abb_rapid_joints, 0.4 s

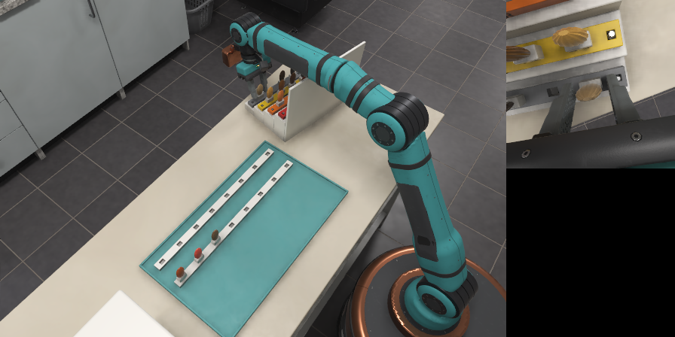R joints 0 31 66 1 99 3, 895 -3 67, -29 2 -96, 6 100 0, 38. Base. Camera 150 753 1096, 42 -41 -81, -70 -72 0
MoveAbsJ [0.4,30.8,66.0,0.8,99.4,3.1], vmax, fine, tool0;
g_MoveTo 37.9;
Set_base [0.0,0.0,0.0];

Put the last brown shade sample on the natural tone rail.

MoveAbsJ [-0.3,30.2,58.4,0.9,107.5,3.7], vmax, fine, tool0;
Set_base [0.0,0.2,0.0];
